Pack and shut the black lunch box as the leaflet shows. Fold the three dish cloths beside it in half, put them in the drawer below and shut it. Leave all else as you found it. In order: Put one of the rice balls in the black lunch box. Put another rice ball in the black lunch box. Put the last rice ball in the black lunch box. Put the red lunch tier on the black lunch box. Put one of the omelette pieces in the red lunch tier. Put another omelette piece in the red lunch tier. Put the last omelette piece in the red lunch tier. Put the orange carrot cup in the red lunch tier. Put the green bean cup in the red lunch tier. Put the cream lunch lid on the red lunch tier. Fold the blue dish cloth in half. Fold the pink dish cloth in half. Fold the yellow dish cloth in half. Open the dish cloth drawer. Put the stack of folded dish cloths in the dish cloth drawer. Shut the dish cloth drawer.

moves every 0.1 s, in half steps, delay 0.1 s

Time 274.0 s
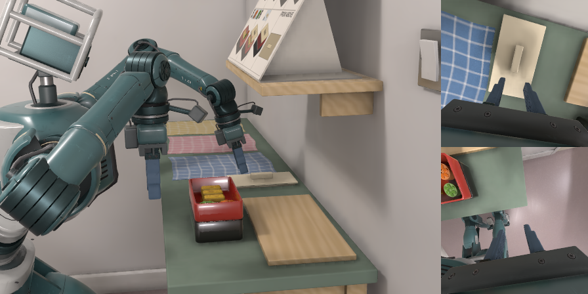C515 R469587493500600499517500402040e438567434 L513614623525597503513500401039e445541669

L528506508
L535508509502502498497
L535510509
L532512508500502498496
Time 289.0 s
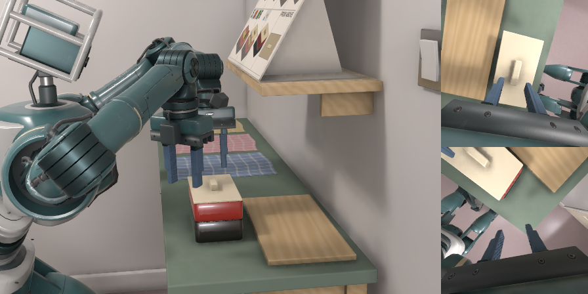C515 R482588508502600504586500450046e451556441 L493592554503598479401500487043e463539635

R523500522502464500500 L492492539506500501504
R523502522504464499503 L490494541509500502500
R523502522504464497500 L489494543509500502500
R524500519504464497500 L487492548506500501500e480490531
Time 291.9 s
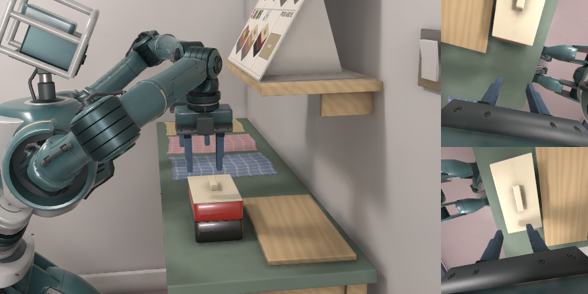C515 R490588534499600509599500513049e456550464 L482589592501600492401500487050e450535665

B495532500
B494534500
B494535500
B494536500
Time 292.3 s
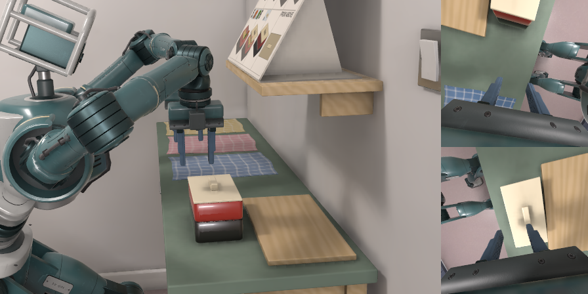C515 R485588547499600509599500513049e451550477 L478589605501600492401500487050e445535678

B494537500
B494539500
B494540500
B493541500
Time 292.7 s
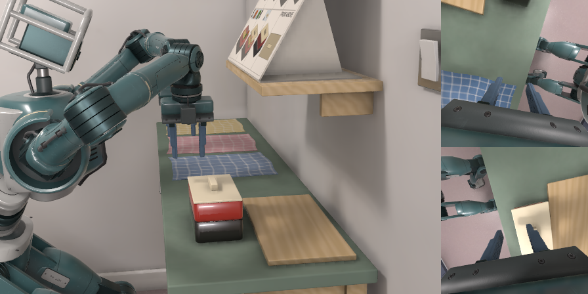C515 R480588562499600509599500513049e446550492 L472589620501600492401500487050e440535693

B493540500
B493540500
B494540500
B494541500
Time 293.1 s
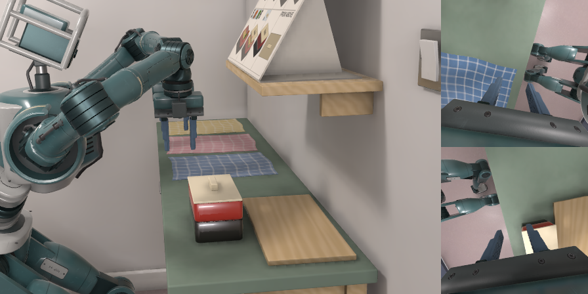C515 R474588578499600509599500513049e440550509 L466589637501600492401500487050e434535710

B494540500
B493539500
B493538500
B494537500
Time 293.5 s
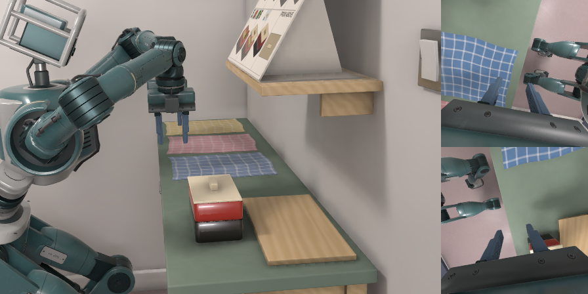C515 R468588595499600509599500513049e434550525 L461589653501600492401500487050e429535726

B495536500
B495535500
B494533500
B494531500
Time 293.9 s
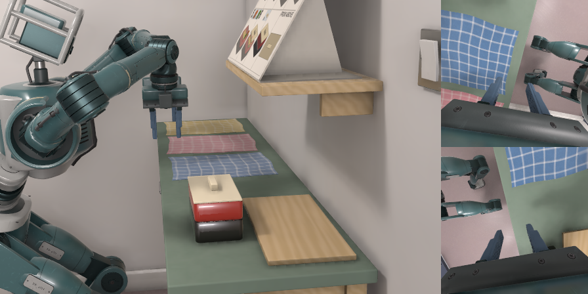C515 R463588610499600509599500513049e429550540 L456589668501600492401500487050e424535741

B495529500
B496527500
B496525500
B497522500
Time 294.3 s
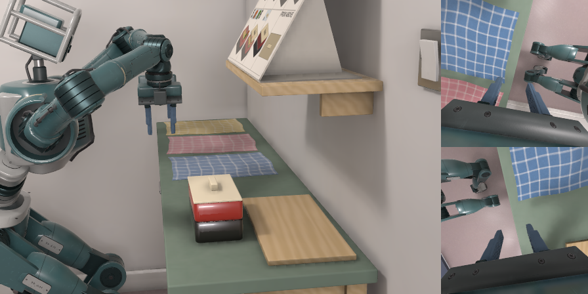C515 R459588622499600509599500513049e425550552 L451589680501600492401500487050e419535753

B497520500
B497517500
B497514500
B498512500
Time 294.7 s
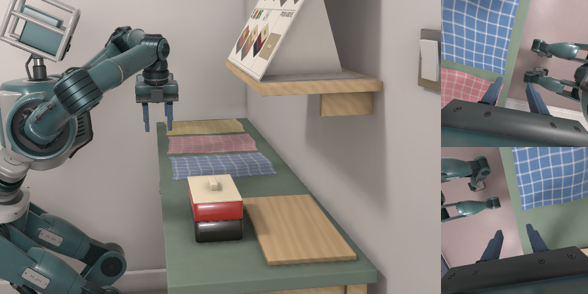C515 R456588630499600509599500513049e422550560 L449589689501600492401500487050e416535761

B499509500
B499506500
hold
hold
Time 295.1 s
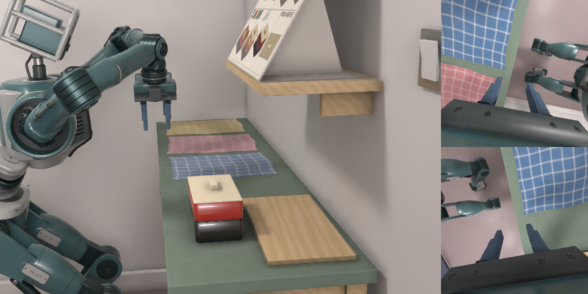C515 R455588634499600509599500513049e421550564 L447589693501600492401500487050e415535765

hold
hold
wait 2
R500502500 L500502500
Re500492498 Le502492502
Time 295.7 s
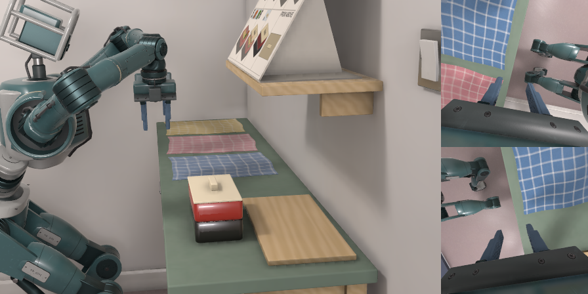C515 R455588634499600509599500513049e421550564 L447589693501600492401500487050e415535765

Re501486496 Le505486503
Re501484496 Le507482503
Re501484496 Le507482503
Re501480496 Le507478503
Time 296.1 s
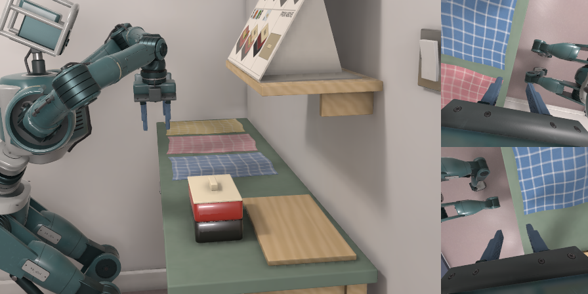C515 R455588634499600509599500513049e421548564 L447589693501600492401500487050e416533766

Re501476496 Le509476502
R502502500e503474495 Le509474502
Re503474495 Le509472502
Re503474495 Le511472502
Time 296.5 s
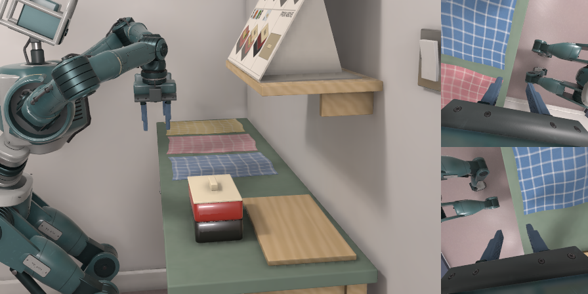C515 R455588634499600509599500513049e421543563 L447589693501600492401500486050e417528766

Re503472495 L498502500e510472500
Re503472495 Le510472500
Re504470497 L498500498e510472500
Re504470497 Le510474498
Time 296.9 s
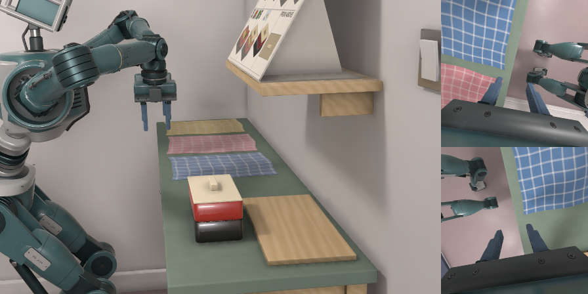C515 R455588634499600509599500513049e422537562 L447589693501600492401500486050e420522766

Re504472499 Le510474498
Re504476499 Le508478498
Re504478499 L500498500e508480498
Re504482499 Le506484499
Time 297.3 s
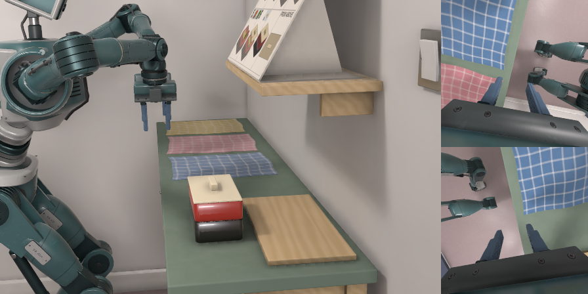C515 R455588634499600509599500513049e422531561 L447589693501600492401500486050e422517766

R500498500e502486500 Le504488499
R500498500e502490500 Le502492500
L500498500
hold
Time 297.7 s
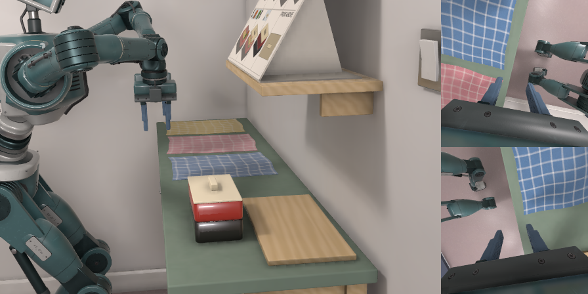C515 R455588634499600509599500513049e423528561 L447589693501600492401500486050e423514765

hold
hold
R511504502 L511504502
R521512504498502500503 L521512504
R536522505 L536522505500502500500
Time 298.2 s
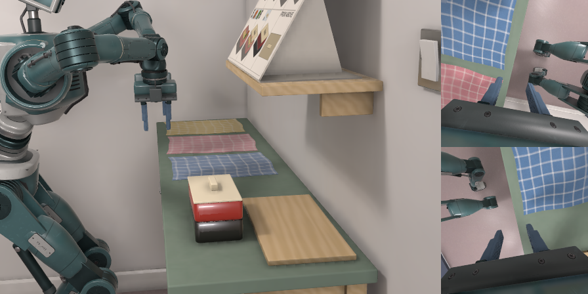C515 R455588634499600509599500513049e423528562 L448589693501600492401500486050e423514765

R544528507 L548528504500502500503
R553532507500500498500 L556532505
R557534509 L558536506
R559536510498502498500 L558536506502502500500
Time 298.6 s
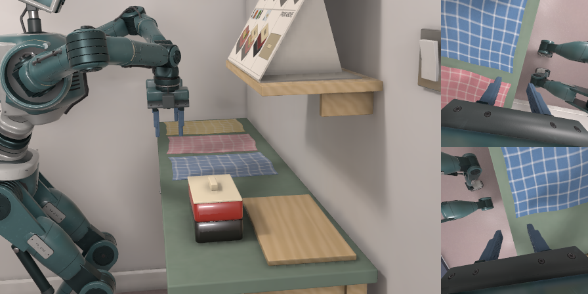C515 R464594636499600508599500513052e429528566 L457594694501600492401500487053e426519764

R557538511498502500503e536502535 L558536506
R557538509e534504534 L560538506
R557538507500502498500e531510532 L561538508500502500500
R557538509 L558538506
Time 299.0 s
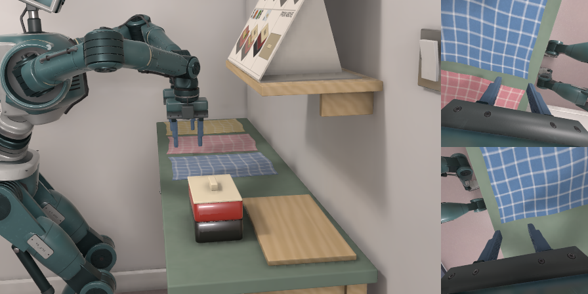C515 R477602638499600507599501512055e437529573 L470602695501600493401500488053e431527760

R555540509 L558538506
R555540509 L558538506
R555540507 L557538507
R550536506 L552536506
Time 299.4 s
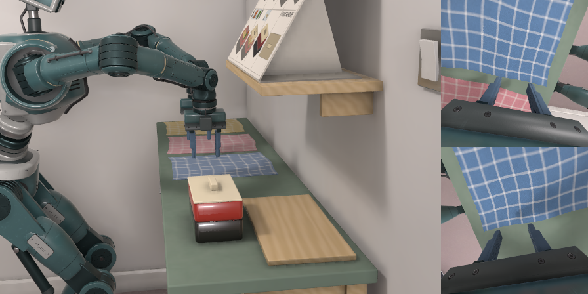C515 R489611640499600507599500511055e443533580 L483610696500600493401499489053e434535754

R544534505 L548532504
R533526503 L537524502
R525518503 L527518503
R513508501 L513510501
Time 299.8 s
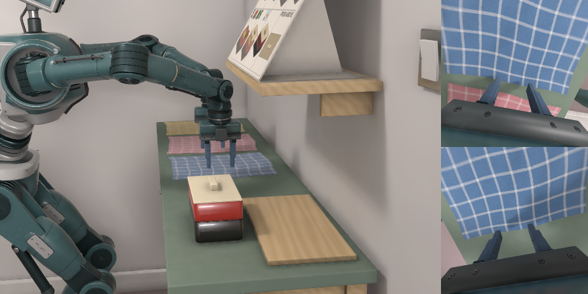C515 R498618641499600507599500511055e448538587 L493617697500600492401499489053e437543747

hold
R500500500
hold
hold
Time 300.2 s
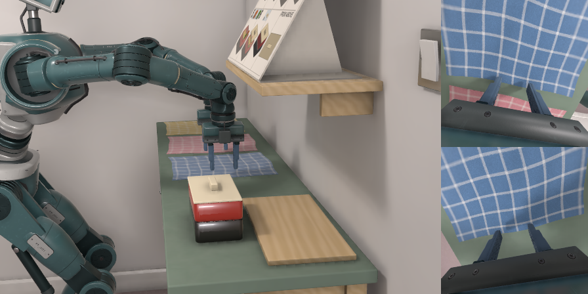C515 R500619641500600507599499511055e449539588 L494619697500600492401500489053e437544746

R500502500 L500502500
R500504502 L502504500
R502508502 L502508498
R502510502 L500510498
R502512502 L500510498
